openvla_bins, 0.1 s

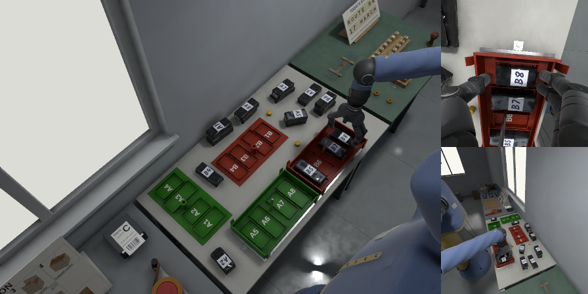R 530 -62 1588, 5 53 84, 74 55 -39, 97, tips 0 -60 176, 15 59 178, -15 59 178. Base. Camera 1402, -6 -53 -84

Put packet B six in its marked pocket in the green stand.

125 117 127 127 118 113 164 128 126 128 128 129 128 128 130 128 128 128 128
